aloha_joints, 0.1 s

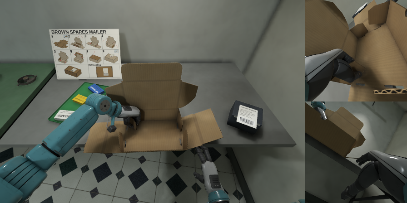R joints 41 42 -112 100 -65 -87 136, 404 -184 778, 75 14 -64, 65 -7 75, 96, tips 15 -12 123, 21 104 125, 4 103 126. L joints 44 19 -40 77 52 -62 -26, 552 87 822, 2 -1 -100, -57 82 -2, 0, tips 15 -39 123, 21 -52 124, 5 -51 124. Torso joints 320. Base. Head 0 45. Camera 143 0 1378, 71 0 -70, 0 -100 0
[0.774, 0.323, -0.705, 1.346, 0.908, -1.085, -0.460, 0.00, 0.015, -0.039, 0.123, 0.021, -0.052, 0.124, 0.005, -0.051, 0.124, 0.717, 0.735, -1.962, 1.740, -1.134, -1.512, 2.379, 1.00, 0.015, -0.012, 0.123, 0.021, 0.104, 0.125, 0.004, 0.103, 0.126, 0.320, 0.000, 0.000, 0.000, -0.002, 0.780]

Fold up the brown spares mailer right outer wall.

[0.762, 0.315, -0.716, 1.303, 0.909, -1.067, -0.487, 0.00, 0.016, -0.049, 0.120, 0.020, -0.046, 0.122, 0.004, -0.049, 0.123, 0.797, 0.861, -1.984, 1.884, -1.202, -1.387, 2.442, 0.99, 0.015, -0.012, 0.124, 0.021, 0.105, 0.125, 0.004, 0.108, 0.124, 0.319, 0.000, 0.000, 0.000, 0.000, 0.780]
